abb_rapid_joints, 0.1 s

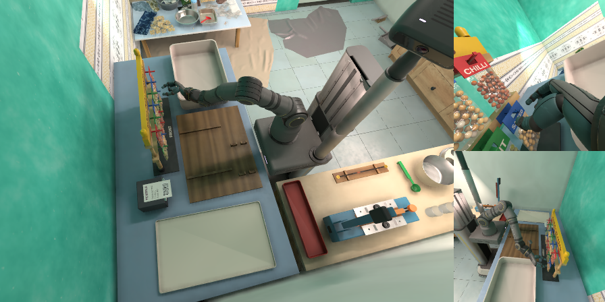R joints 2 47 -34 104 11 -45 102, 592 -308 140, 99 -1 -17, -1 -100 0, 18, tips 13 18 104, 13 60 106, 5 36 62. Torso joints 463. Base. Camera 489 485 1001, -13 -42 -90, -97 23 3
MoveAbsJ [1.7,47.5,-33.7,104.5,10.9,-44.8,102.3], vmax, fine, tool0;
g_MoveTo 17.6;
Set_thumb [12.6,18.0,104.4];
Set_index [12.5,59.9,105.6];
Set_middle [5.5,36.4,62.1];
Set_torso [462.8];
Set_base [0.0,0.0,0.0];

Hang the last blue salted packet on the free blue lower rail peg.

MoveAbsJ [1.3,49.2,-33.6,100.9,13.6,-42.9,100.7], vmax, fine, tool0;
g_MoveTo 17.7;
Set_thumb [12.6,18.1,104.4];
Set_index [12.5,59.8,105.6];
Set_middle [5.4,37.1,62.1];
